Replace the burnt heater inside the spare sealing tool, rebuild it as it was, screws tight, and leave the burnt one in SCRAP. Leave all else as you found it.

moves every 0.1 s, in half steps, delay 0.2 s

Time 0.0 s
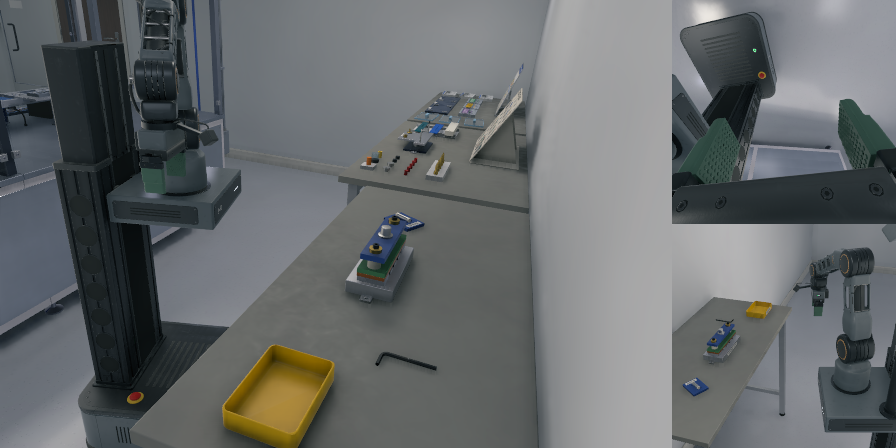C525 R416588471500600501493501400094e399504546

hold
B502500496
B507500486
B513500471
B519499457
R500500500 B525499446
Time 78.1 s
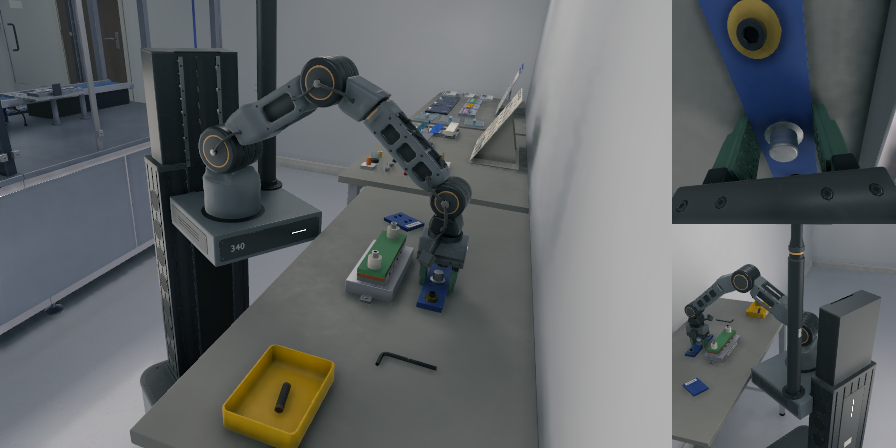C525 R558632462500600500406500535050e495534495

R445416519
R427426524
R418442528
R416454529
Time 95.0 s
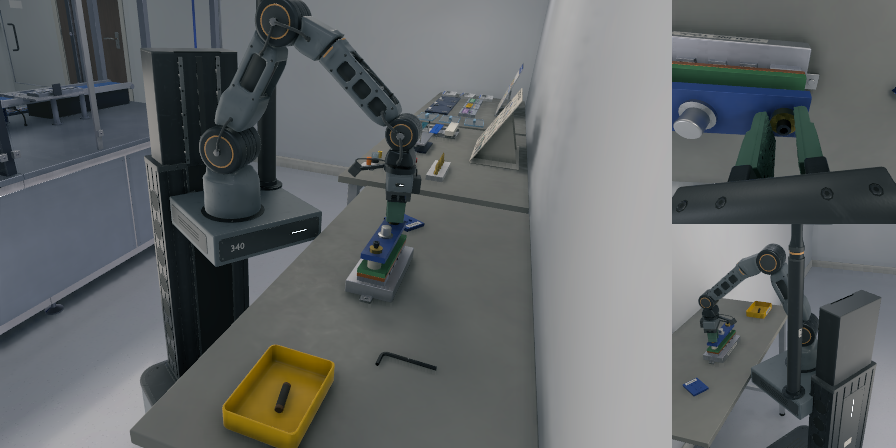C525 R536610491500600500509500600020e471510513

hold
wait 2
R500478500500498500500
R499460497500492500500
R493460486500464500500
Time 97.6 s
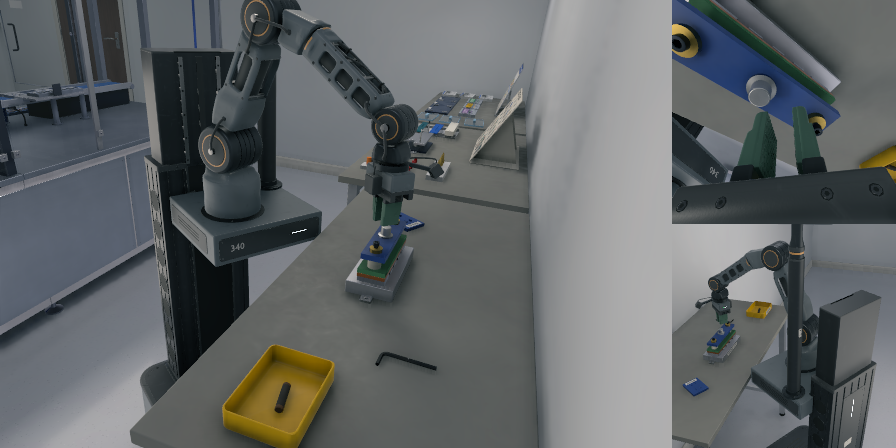C525 R527601465500600500564500423019e466509506

R488500464500394500500
R486500463500422500500
R487498465498452499500
R494498480498476499500
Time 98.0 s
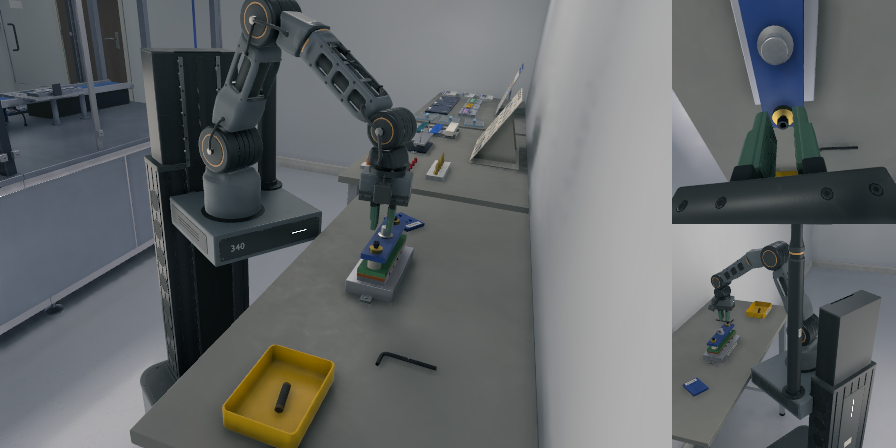C525 R524601457500600501599500488019e466510503

hold
R500500500
hold
R498502499
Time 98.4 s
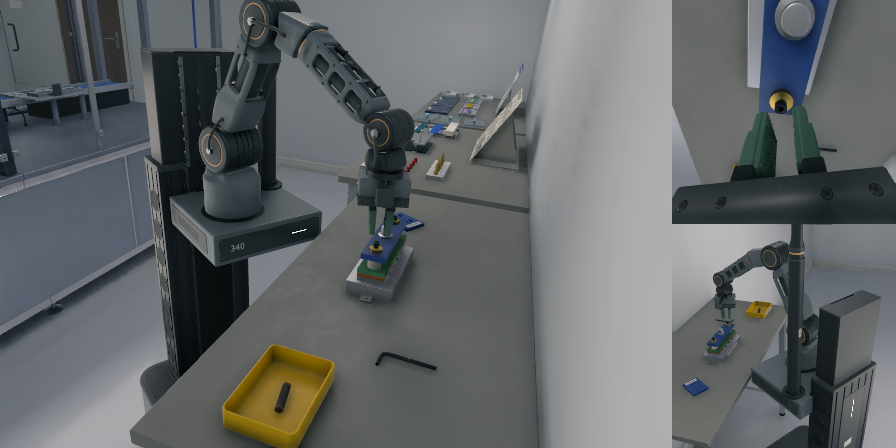C525 R523601454500600500600500498019e466510502

R497516501
R497530503
R498534504
R499532502
R500522500
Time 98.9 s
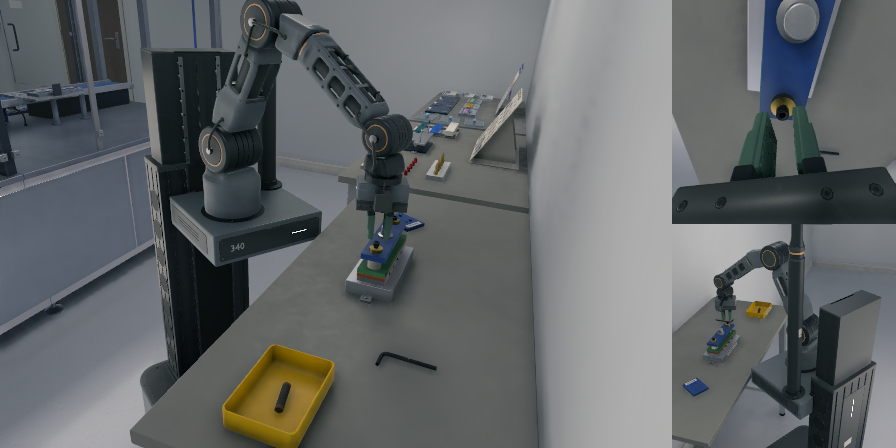C525 R523605455500600500600500498019e467511501

R501510498500500500481
hold
hold
hold
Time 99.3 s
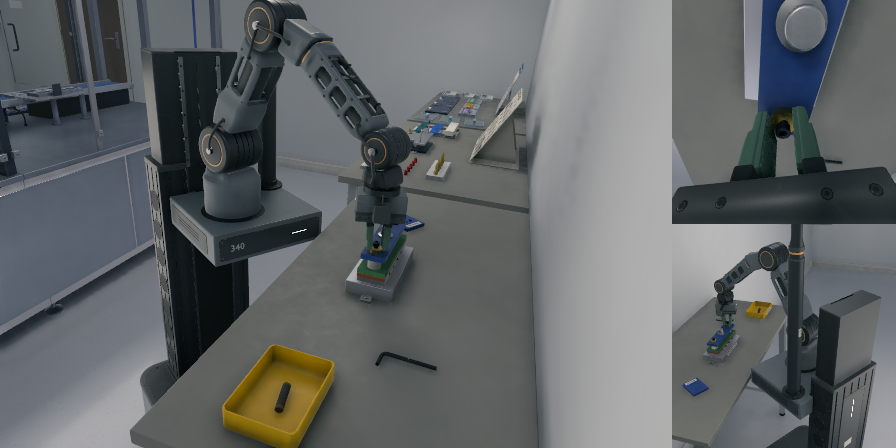C525 R523609455500600500600500498019e468512500

hold
hold
R500500500500508500500
R500500500500544500500
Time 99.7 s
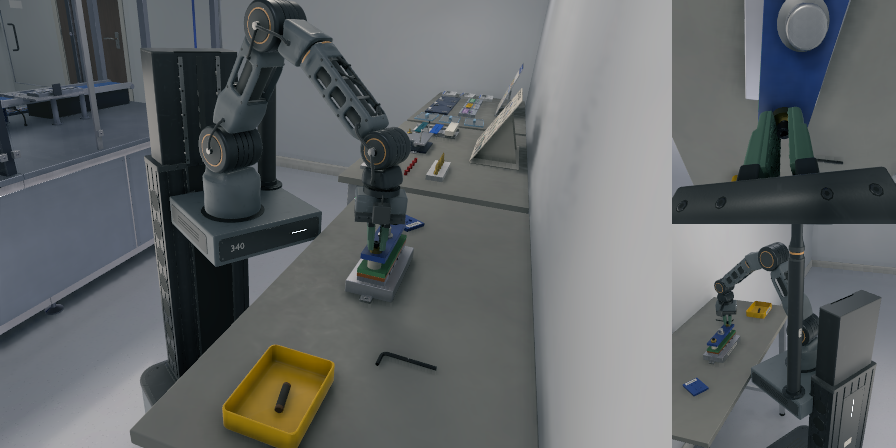C525 R522609455500600500600500498012e468512500

R500500500500584500500
R500500500501600498500
R500500500501602498500
R500500500500602500500
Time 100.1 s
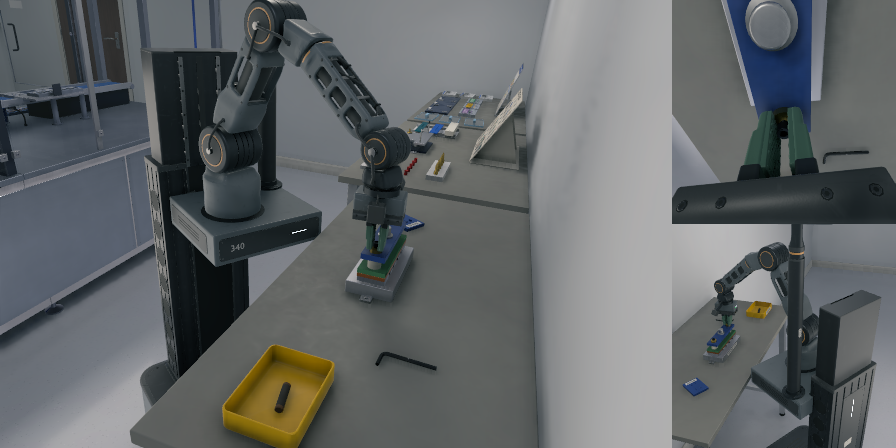C525 R523609455500600500590500455011e468512500

R500500500500602500500
R500500500501604498500
R500500500501604498500
R500500500501604498500
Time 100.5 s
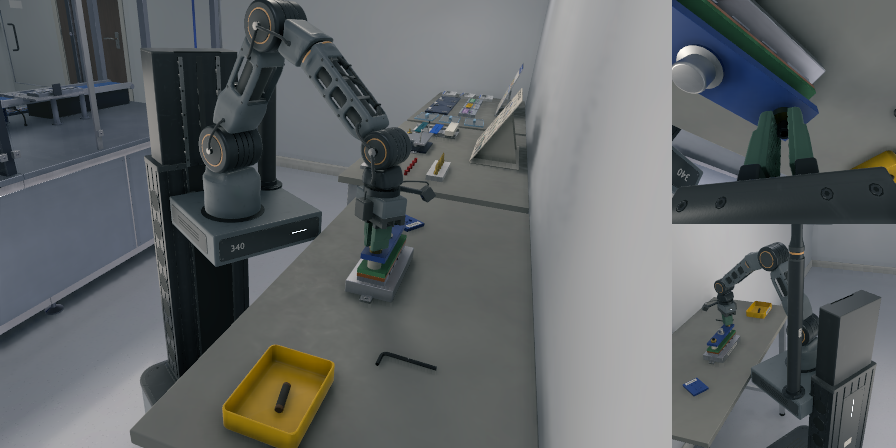C525 R523609455500600500531500405011e468512500

R500500500501604498500
R500500500501602498500
R500500500500602500500
R500500500501604498500
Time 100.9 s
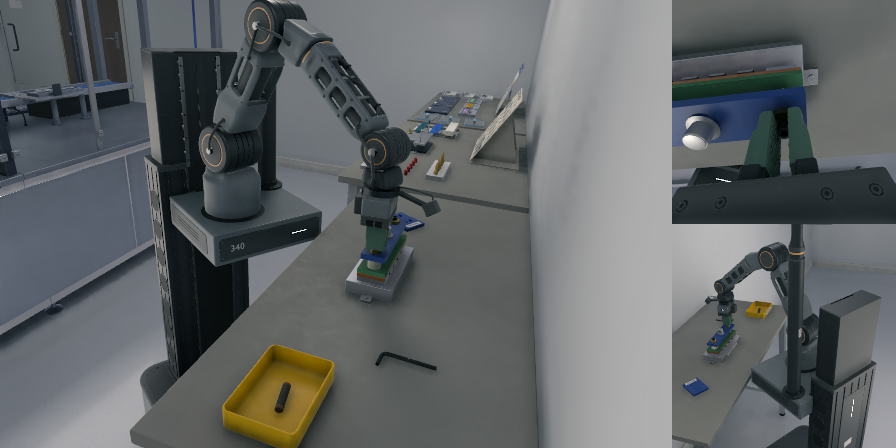C525 R523609455500600500454500411011e468512500

R500500500501596498510
R502500501500560500507
hold
R502500501501502498500
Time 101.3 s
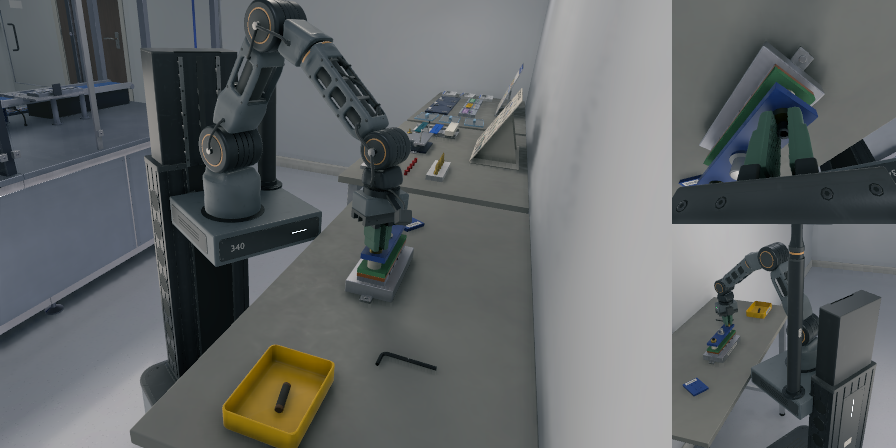C525 R522609455500600500406500465011e468512500

R500500500
hold
hold
hold
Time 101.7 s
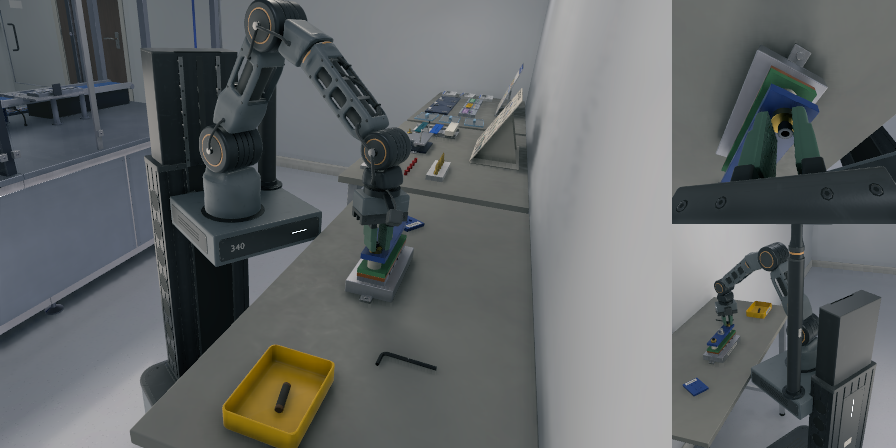C525 R523609455500600500405500468018e468512500

R503500488
R508500477
R516500485
R516498503
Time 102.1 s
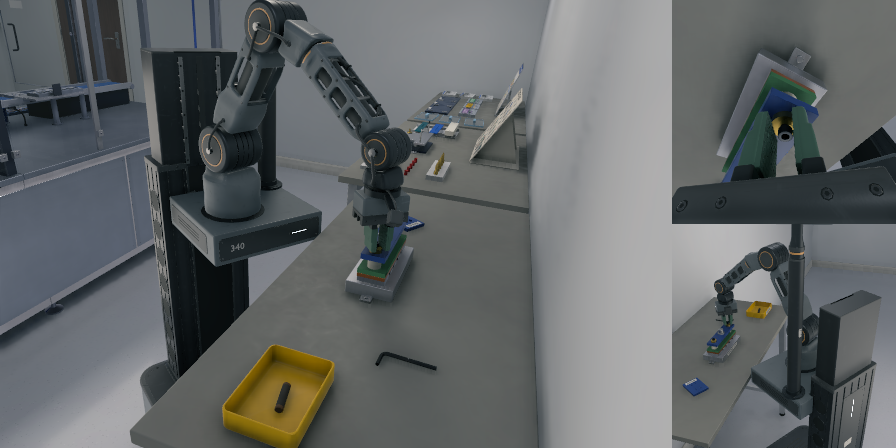C525 R524609452500600500405500468018e469513498

R508498517500500500500
R502498529
R498498537
R497498534
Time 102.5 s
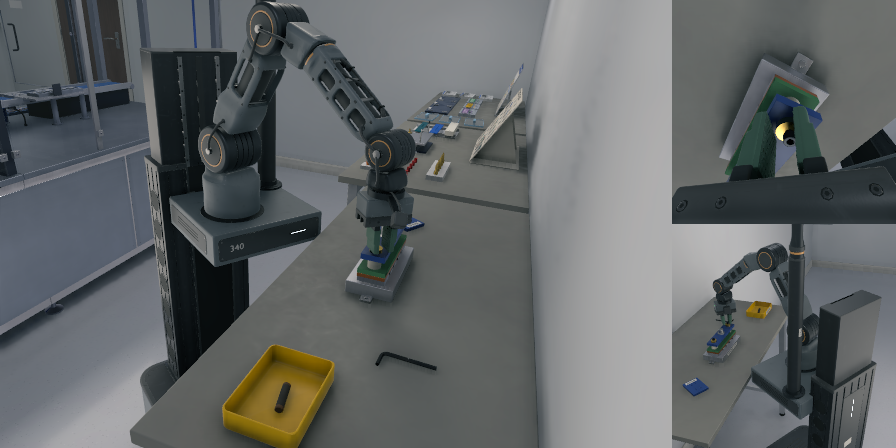C525 R524609454499600500405499468020e469513499

R487498518
R478498501
R484498482
R498500471
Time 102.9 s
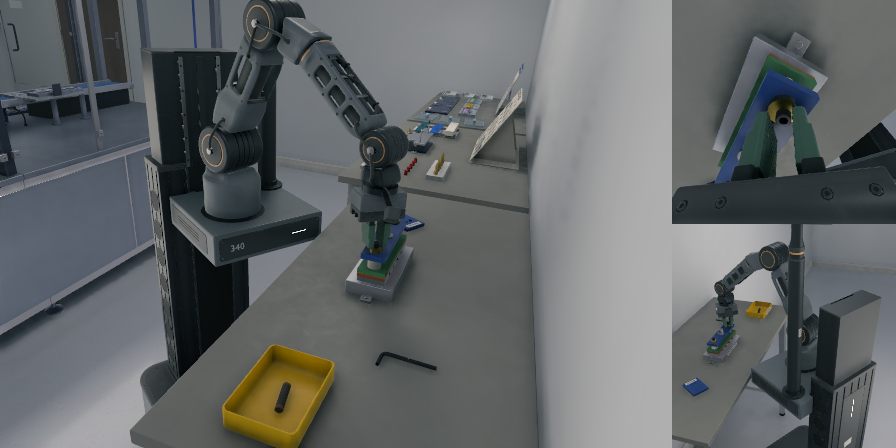C525 R521609458500600500405500468018e467511502

R503500464
R504500467
R515500483
R523500502
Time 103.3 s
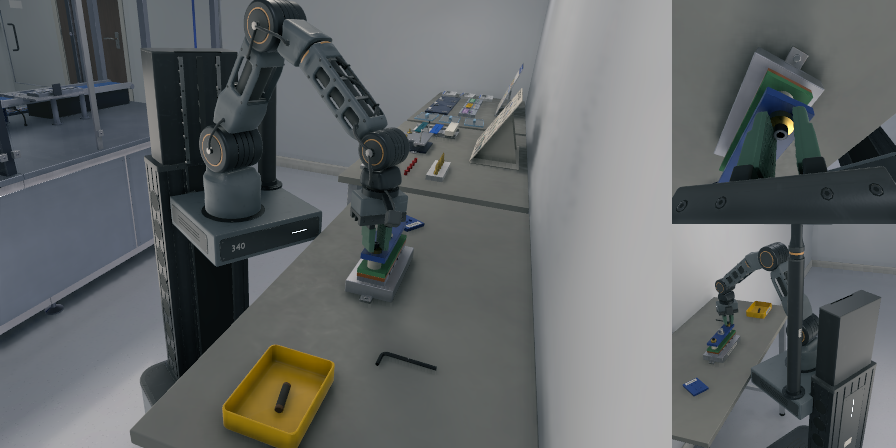C525 R522609452501600501405501468019e469513498

R516500518
R502500529
R498500537
R497500536
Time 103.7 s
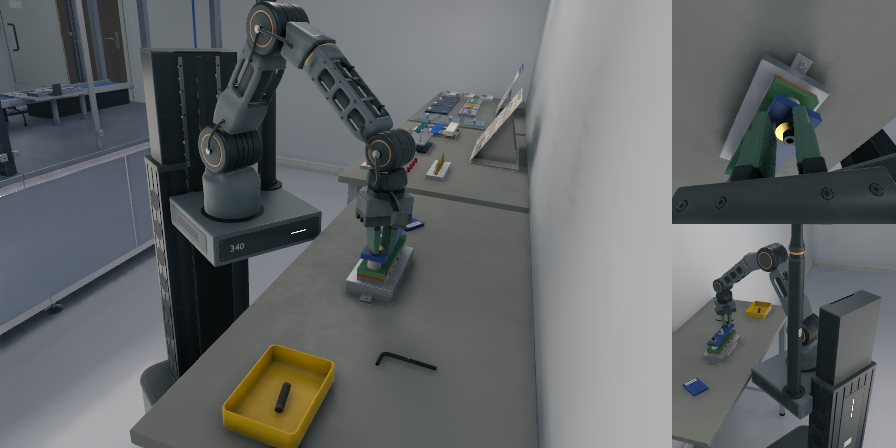C525 R524609454499600500405499468020e469513499

R486500520
R478498501
R484500482
R500500471
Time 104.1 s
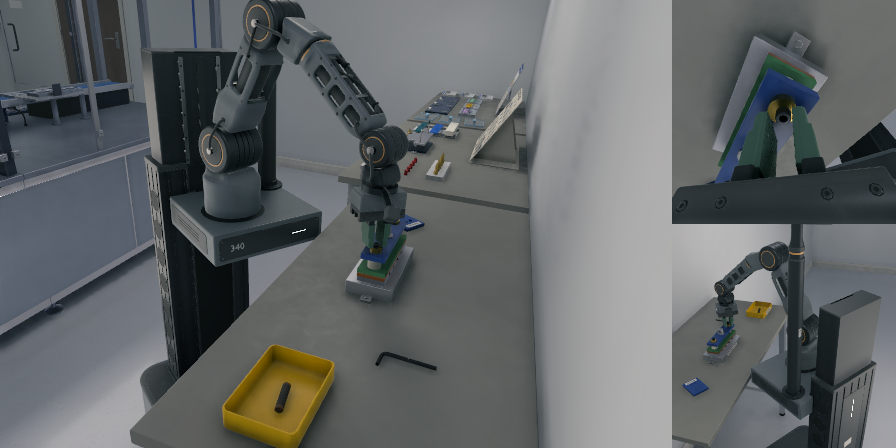C525 R521609458500600500405500468019e467511502

R503500464
R504500467
R515500483
R524500500
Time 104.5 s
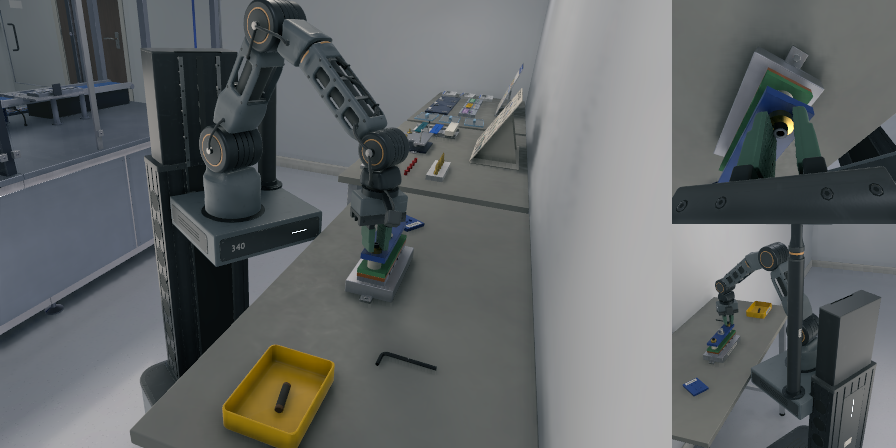C525 R522609452501600501405501468019e469513498

R517500517
R502500529
R498500537
R497500536
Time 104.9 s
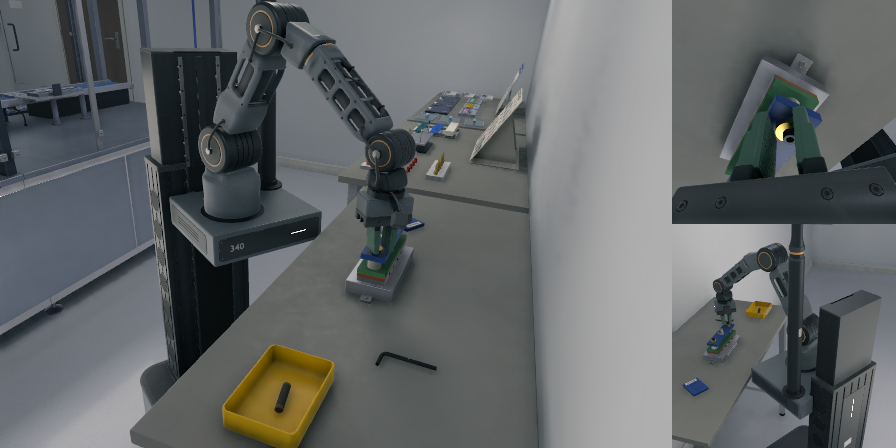C525 R524609454499600500405500468020e469513499

R487498518
R478498501
R484500482
R500500471
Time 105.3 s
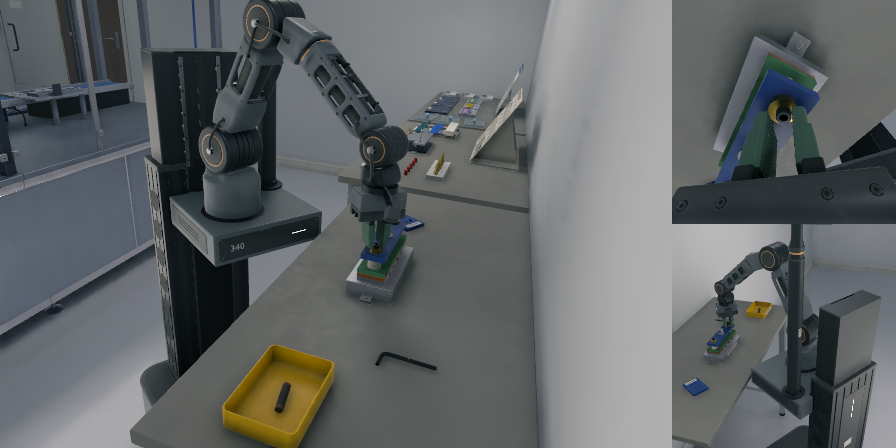C525 R521609458500600500405500468019e467511502

R503500464
R504500467
R515500483
R522500499
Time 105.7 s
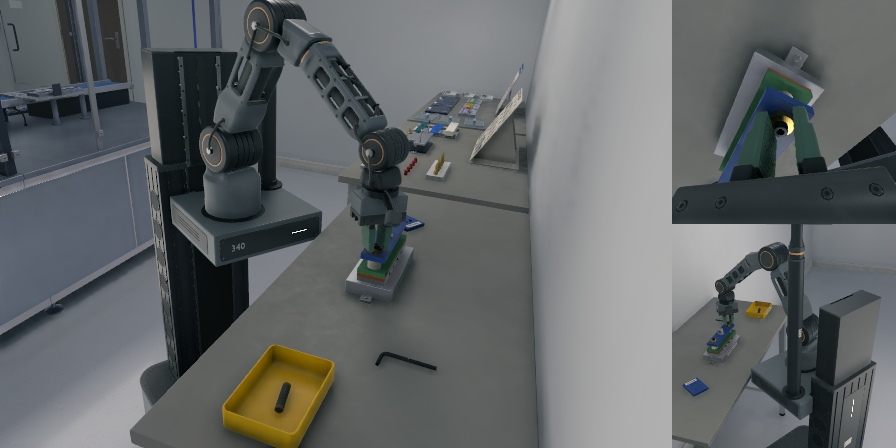C525 R522609453500600501405501468019e468513499

R517500517
R502500529
R498500537
R498500539
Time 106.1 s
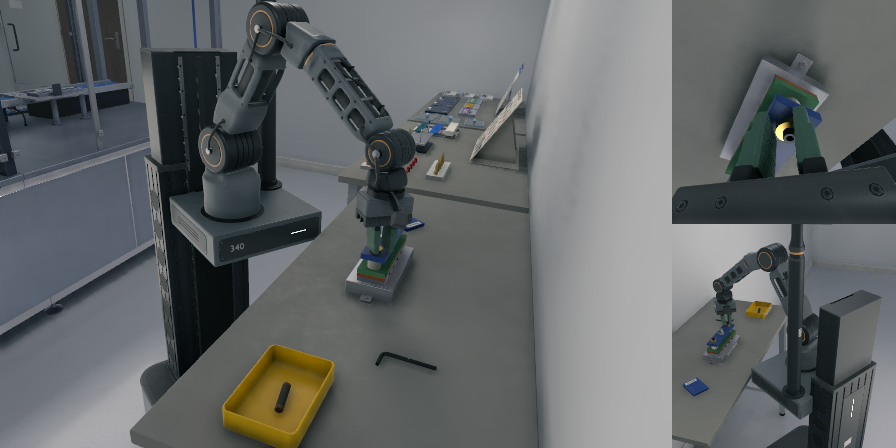C525 R524609454500600500405500468020e469513499

R494500526
R493500510
R497500492
R504500478
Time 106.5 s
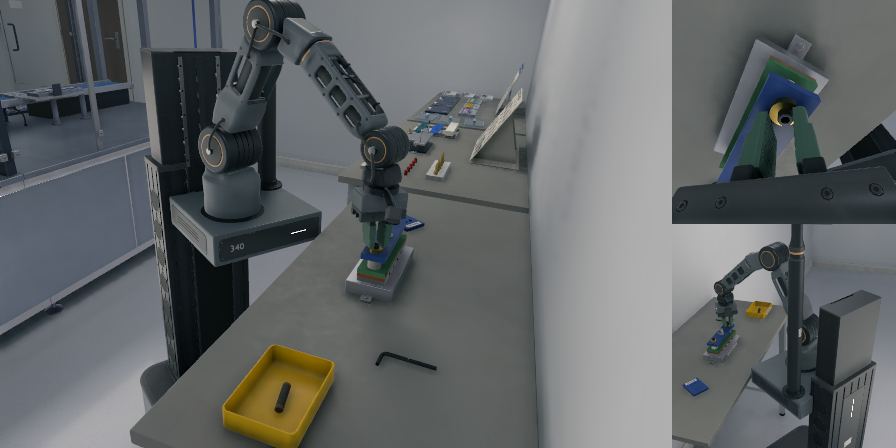C525 R522609458500600500405500468019e468511502

R503500479
hold
hold
hold
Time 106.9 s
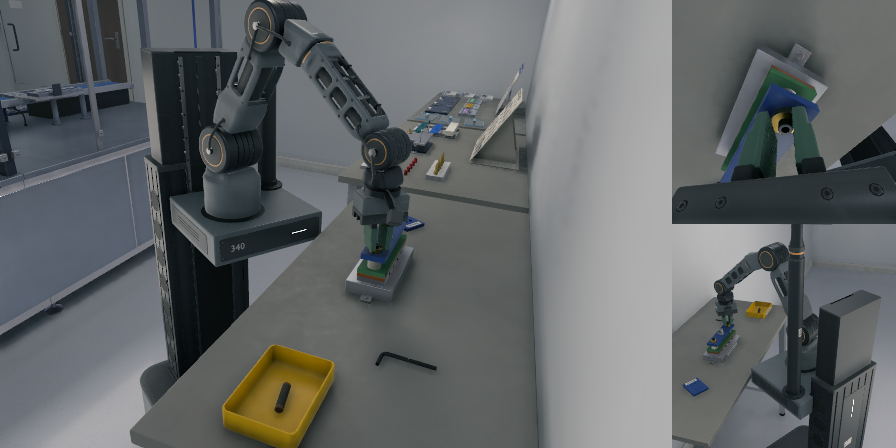C525 R523609455500600500405500468018e468512500

R500500500500500500481
hold
hold
hold
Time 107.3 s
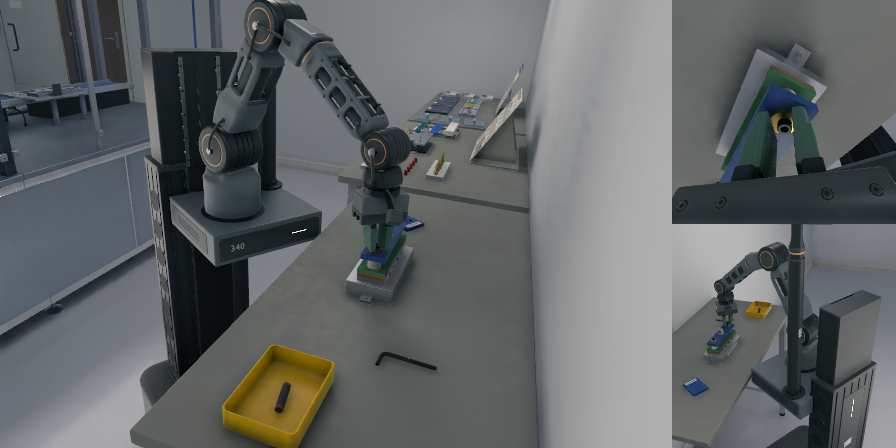C525 R523609455500600500405500468018e468512500

hold
hold
R500500500500508500500
R500500500500544500500
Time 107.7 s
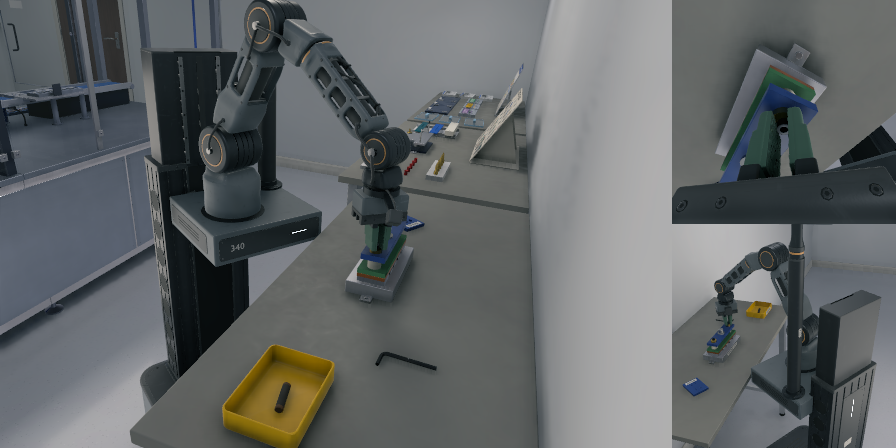C525 R522609455500600500405500468011e468512500

R500500500500582500500
R500500500500598500500
R500500500500602500500
R500500500501602498500
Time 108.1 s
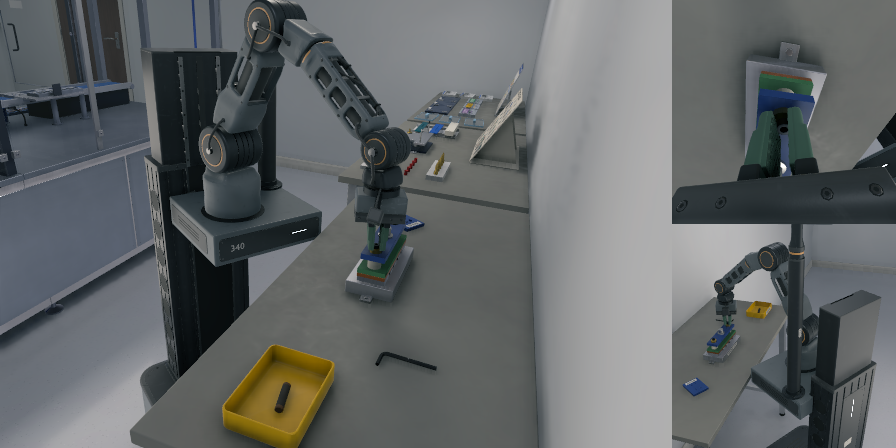C525 R523609455500600500402500520011e468512500

R500500500501602498500
R500500500500602500500
R500500500500602500500
R500500500501602498500
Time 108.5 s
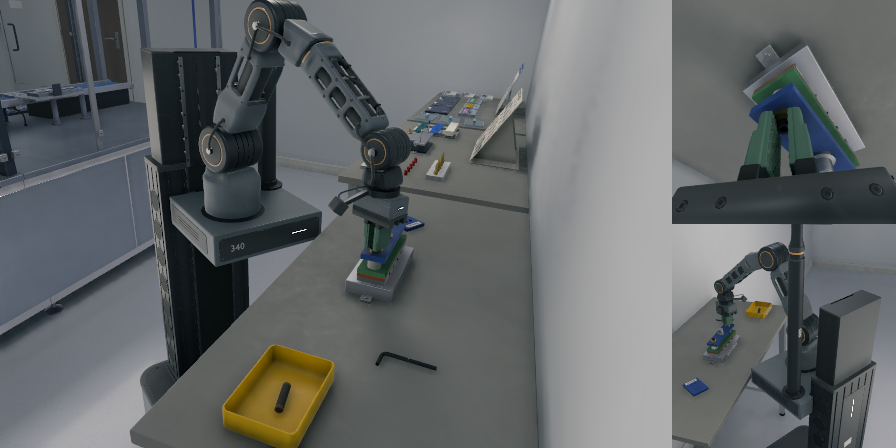C525 R523609455500600500445500583011e468512500

R500500500501602498500
R500500500500602500500
R500500500500598500510
R500500500500562500507
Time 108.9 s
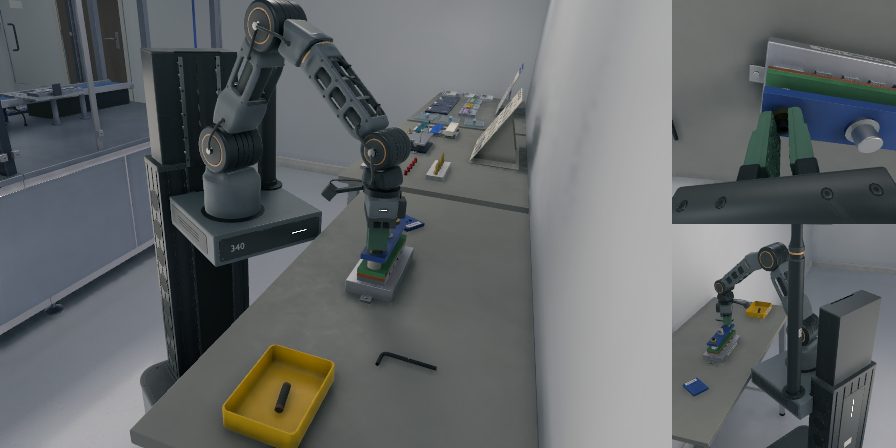C525 R523609455500600500518500598012e468512500

R499500502500520500500
hold
R500500500
hold
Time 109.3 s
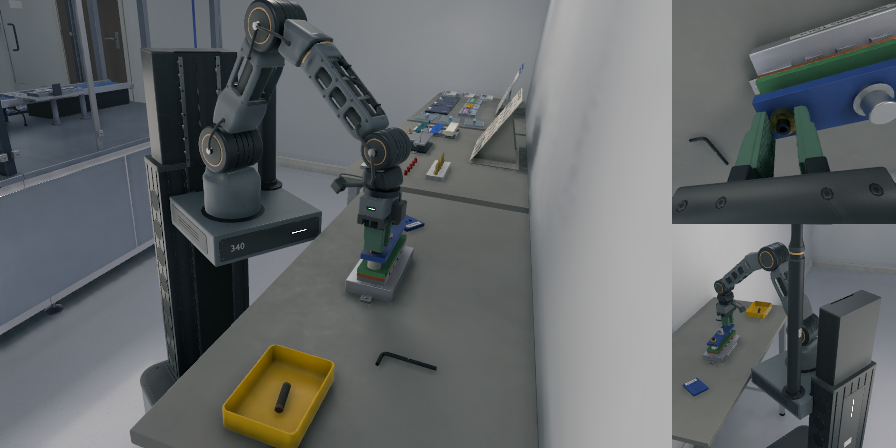C525 R523609455500600500545500590022e468512500

hold
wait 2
R500482500
R500464496500498500505
R502466481500488500500
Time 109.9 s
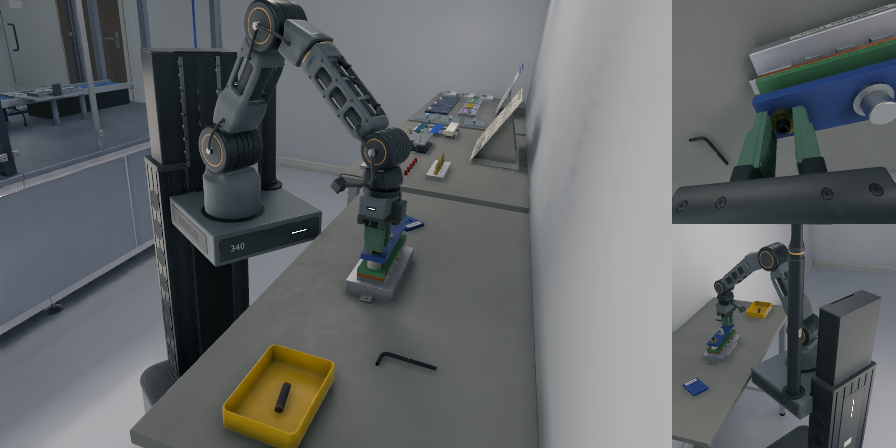C525 R523608455500600500544500590019e468512500

R507480466500472500500
R511496448500444500500
R511508439499418502500
R509514442499406502500
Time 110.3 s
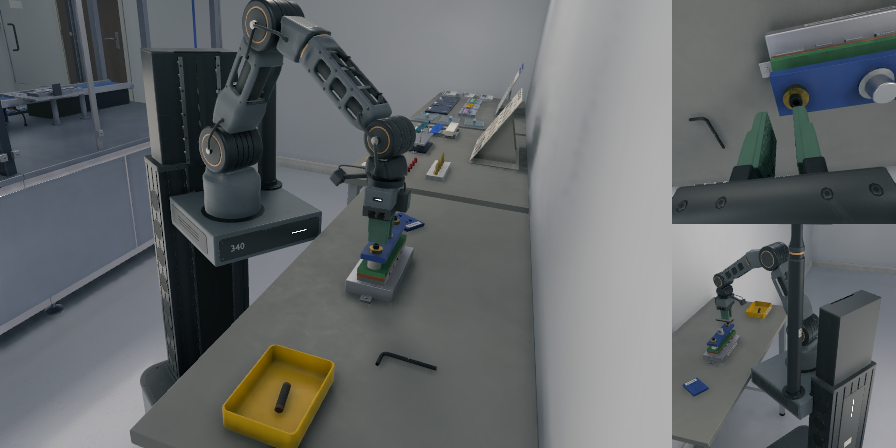C525 R524603448500600500521500598024e468513497

R509516451500402500500
R508516455500400500500
R507516457500398500500
R507514461500398500500
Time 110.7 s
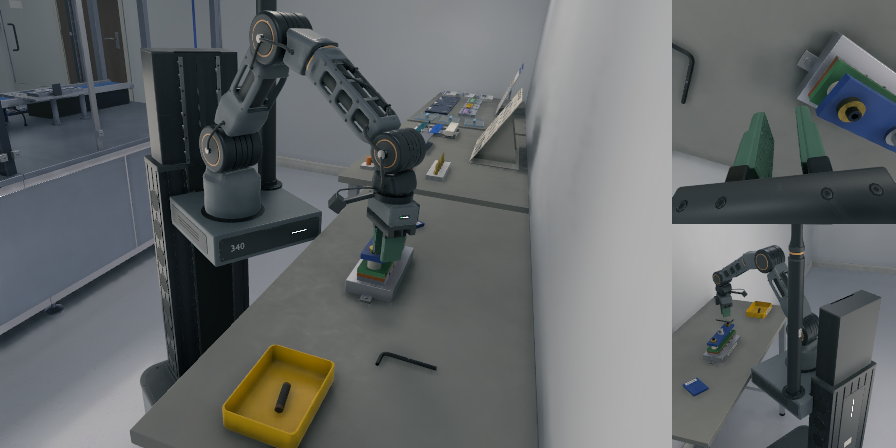C525 R526606436500600500449499586024e473519490

R507514461498398499500
R507516461498400499500
R507516461499398502500
R507516461499398502500
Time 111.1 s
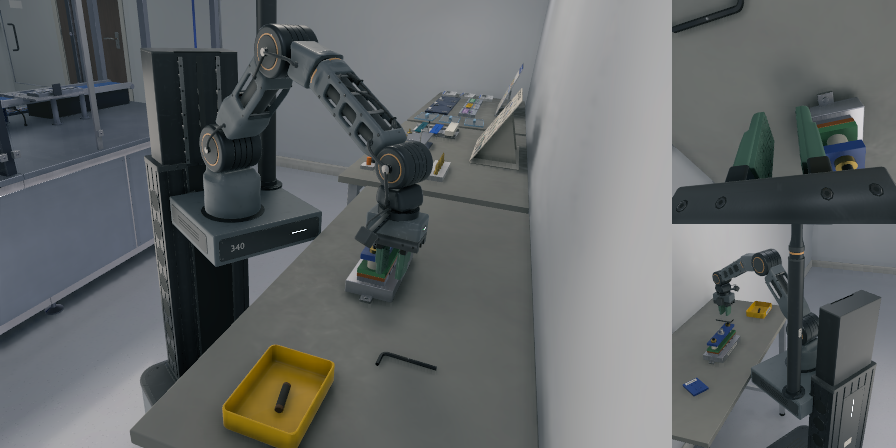C525 R527610427500600500403500525024e476524484

R508516460500400500500
R508516455500400500500
R509518451500400500500
R510520445498406499500
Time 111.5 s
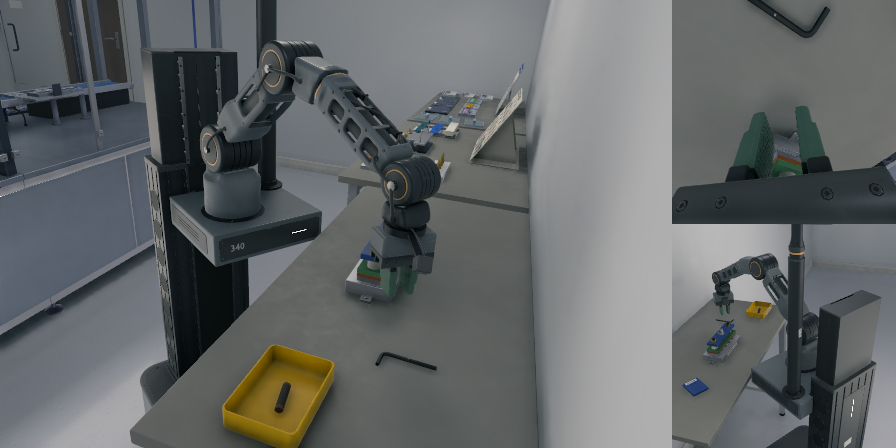C525 R529613418500600501414500449024e479531477

R510522441498416499500
R510520445500442500500
R508514460500472500500
R503506479498490499500
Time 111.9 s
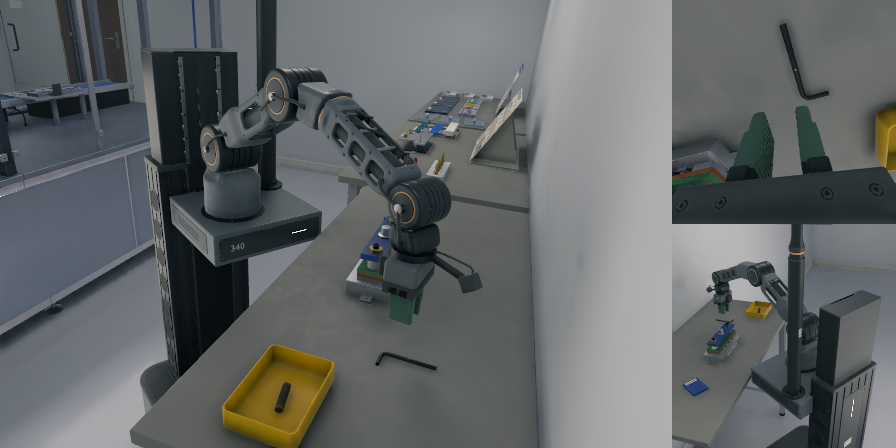C525 R531618405500600501458501409024e482544469

R501502494
hold
hold
R498522499500500500496
R496544498
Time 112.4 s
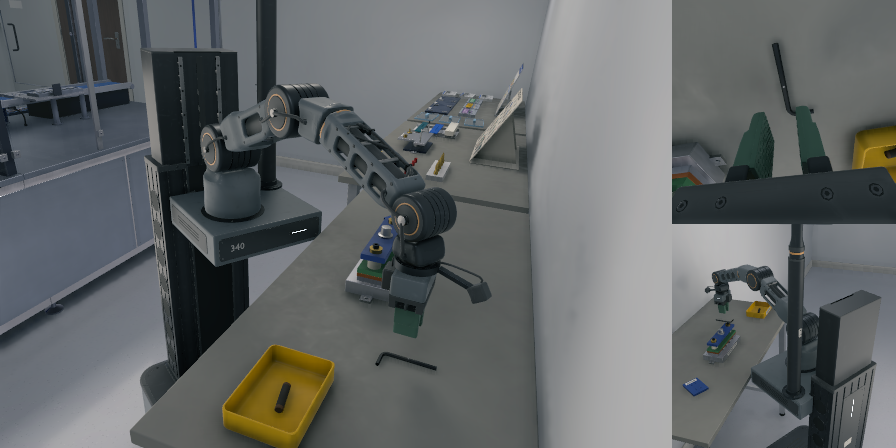C525 R532619403500600500462500407024e482547468

R496556498
R498556499
R500544500
R500528500
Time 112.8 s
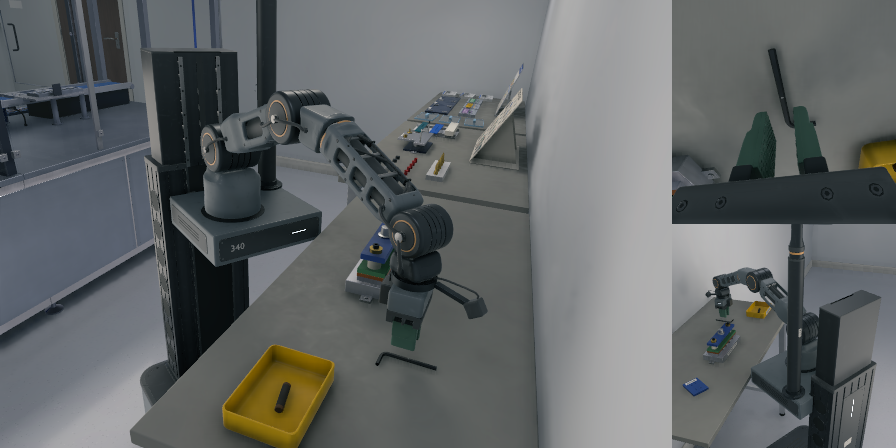C525 R531629402500600500462500407020e483551466

R499514502
R500508500
R500504500
R500502500
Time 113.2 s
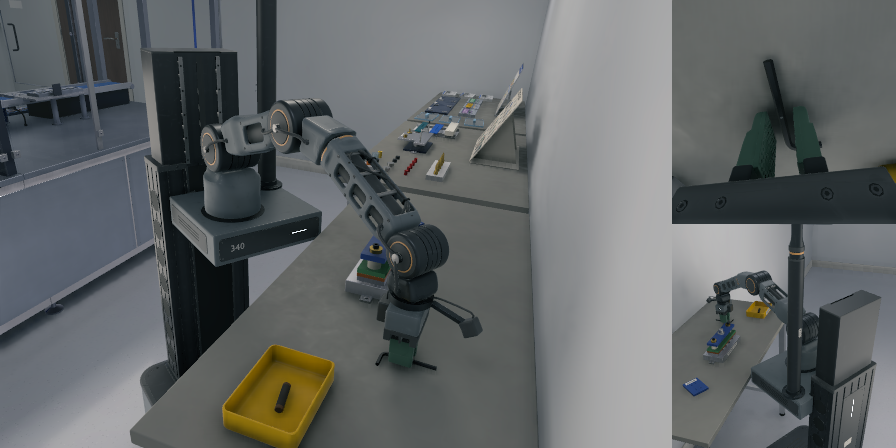C525 R531634402500600500462500407020e484553465

hold
R500500500500500500480
hold
hold
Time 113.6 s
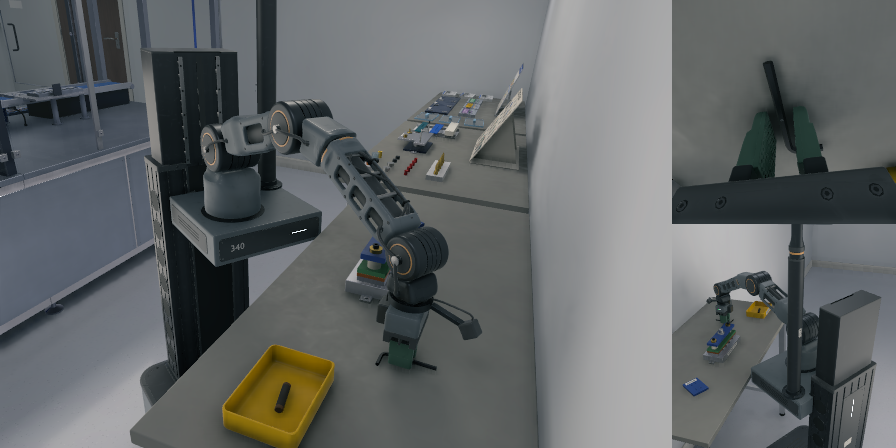C525 R531635402500600500462500407020e484554465

hold
hold
hold
hold
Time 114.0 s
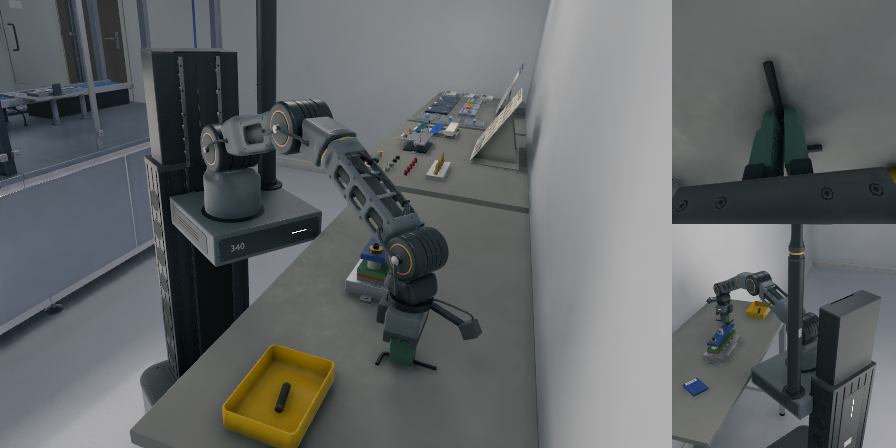C525 R531635402500600500462500407006e484553465

hold
R500480500
R498456504504500500500
R497430521521504497500
R498416539541510493500
R497416558564514486500
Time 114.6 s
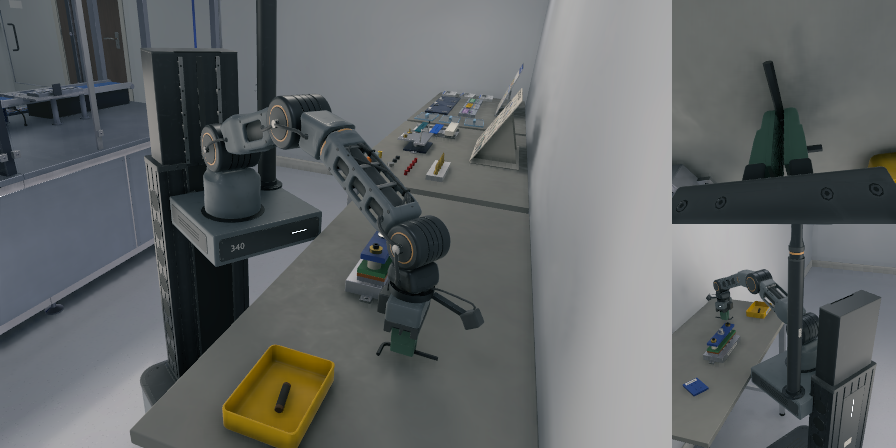C525 R531626404501600507461507408006e483550466

R498426572579516477500
R497436573583518468500
R497442573581520463500
R498446576577520457500
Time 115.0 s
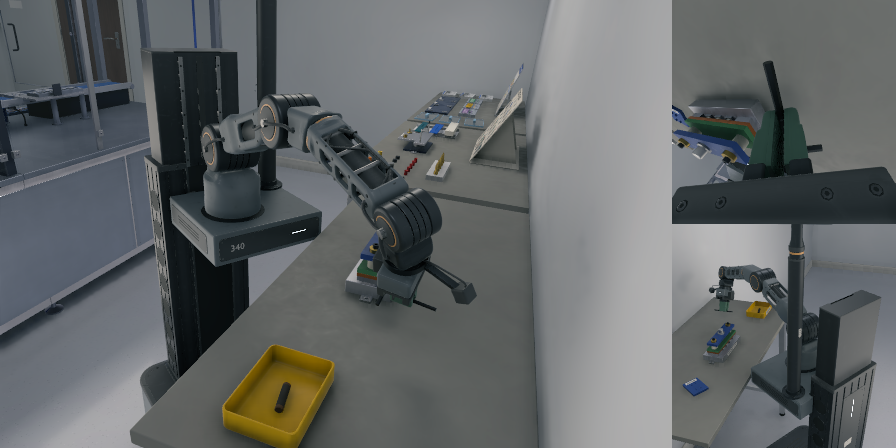C525 R531609419521581555457558431006e477551462

R500450577572522450500
R497452582565526446500
R494458585555528448500
R492476578538522460500
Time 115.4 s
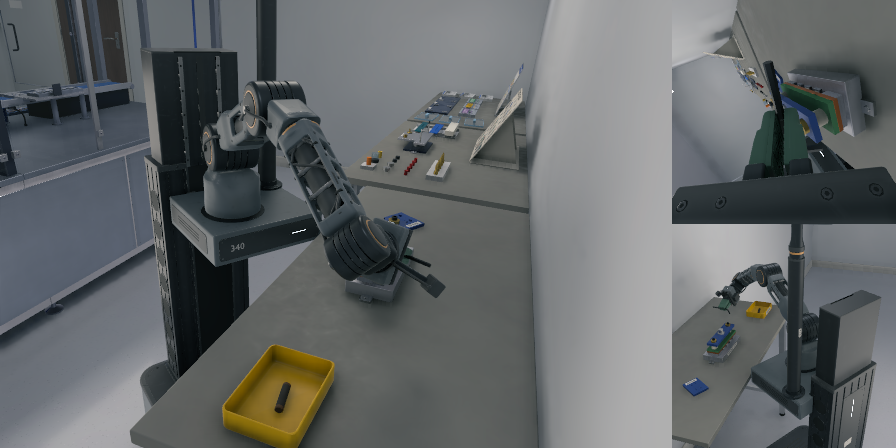C525 R531597436554528579480596479006e470542463

R491498562522514477500
R494516537510506489500
R498524514
R500518504
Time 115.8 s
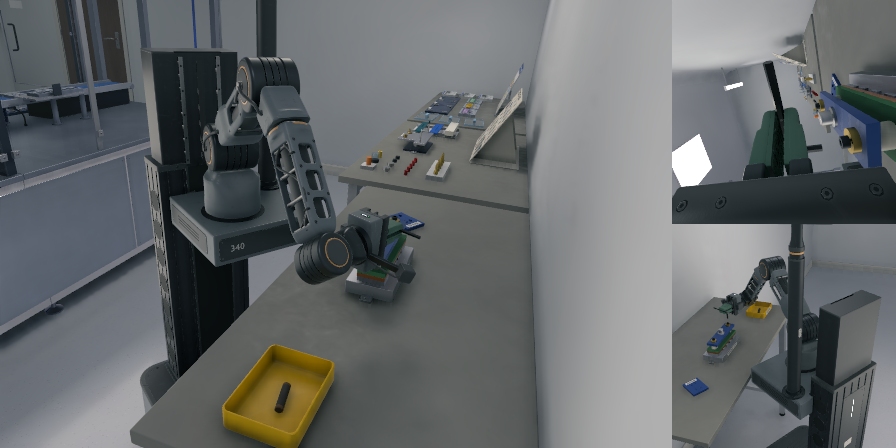C525 R529596449567501574500600499006e469536466

hold
hold
hold
hold
R501504498
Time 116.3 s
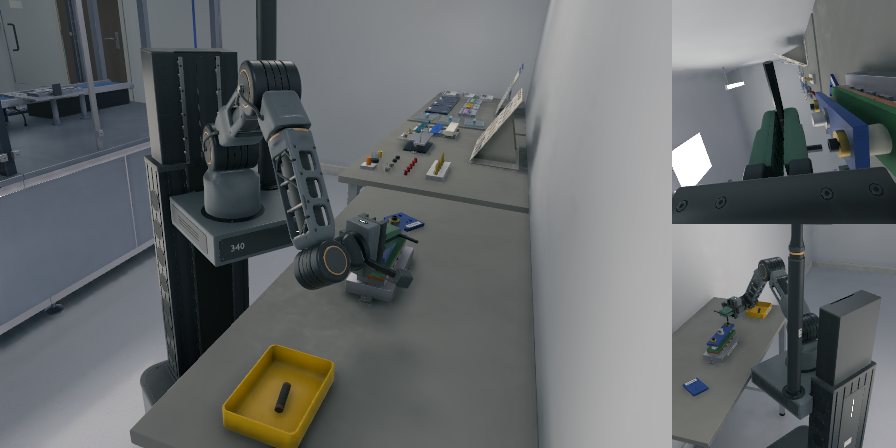C525 R529598450567501574500600499006e469537466

R503508497
R503510497501502498500
R501510498
R498510499
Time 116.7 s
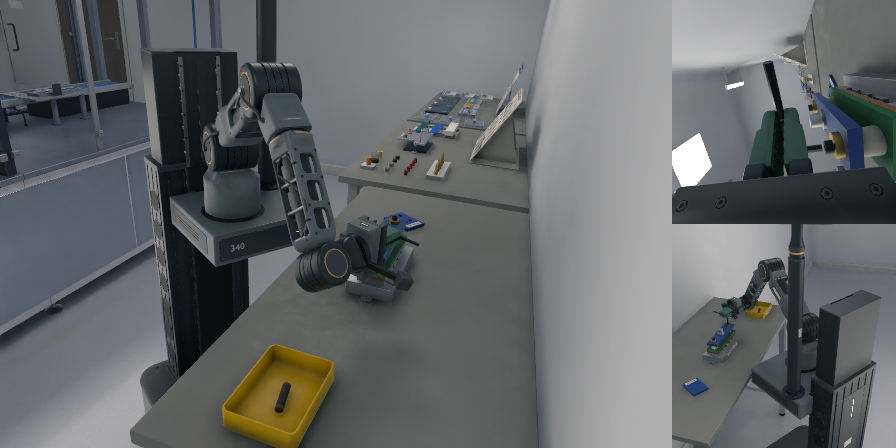C525 R530600449567500574500600500006e470539465

R500500500
hold
hold
hold
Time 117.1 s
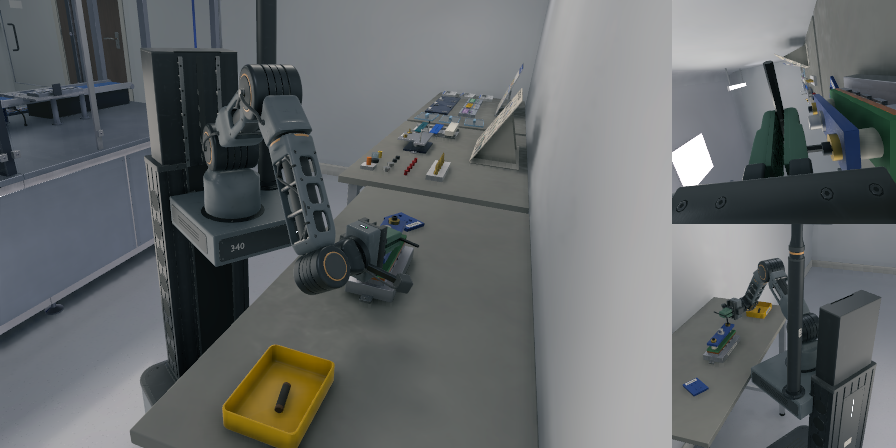C525 R530600449568500574500600500006e470539465

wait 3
R503500499497498501500
R502500501
R499502502500498500500
R496502500500502500500
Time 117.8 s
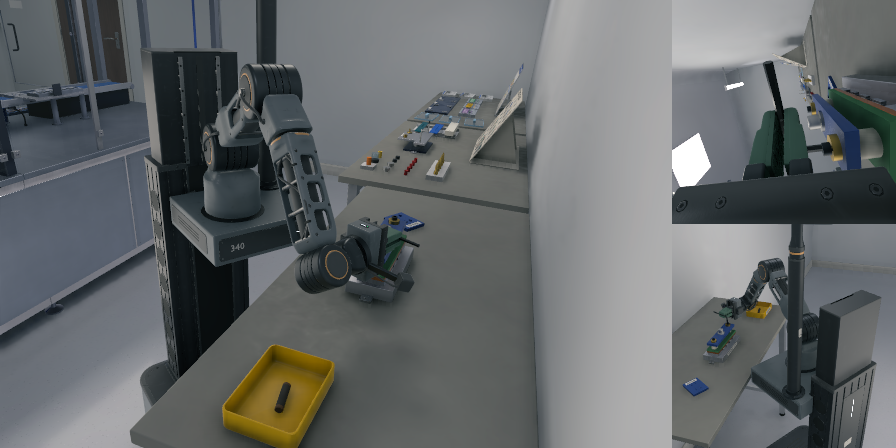C525 R530600449567501574500600499006e470539465

R495502497500506500500
R496502498500500500500
R500502500500492500500
R503502499500498500500
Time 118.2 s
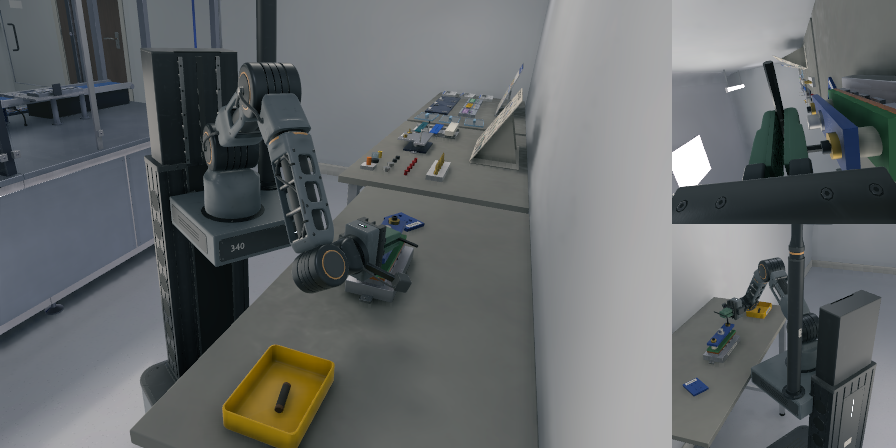C525 R529600449568500574500600499006e469538465

R502500496498506499500
hold
R504500500500500500500
R503504499500498500500
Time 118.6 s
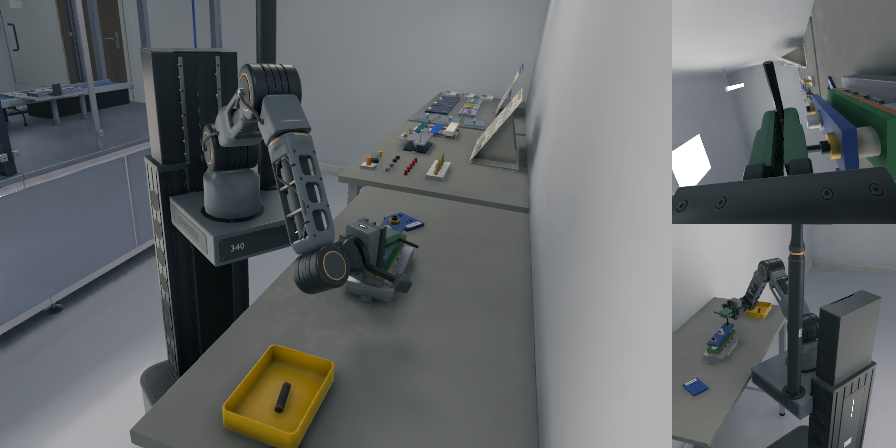C525 R529600449568501573500600499006e469538465

R502506501
R501504498
hold
hold
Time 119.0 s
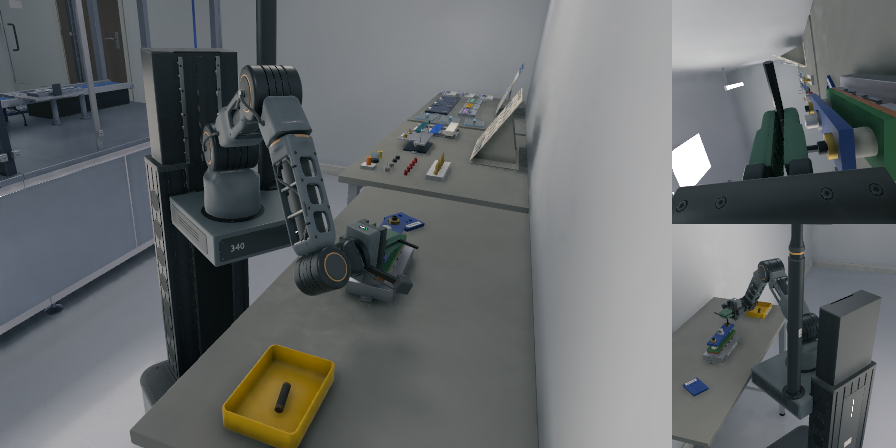C525 R529601449567501574500600499006e470539465

R501500498500500500514
hold
hold
hold
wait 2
